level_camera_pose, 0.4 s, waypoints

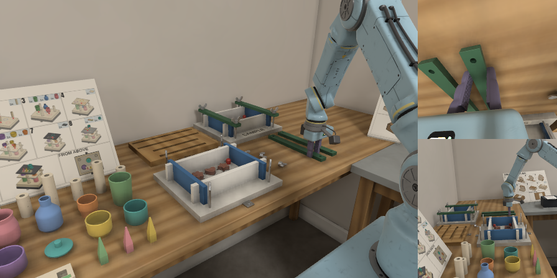R 342 435 903, -1 100 0, -83 0 -56, 25. Camera 1251, 0 39 92, 100 1 0
R586609476499600500417500444025

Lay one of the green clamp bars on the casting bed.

R583603473500600500417500444015
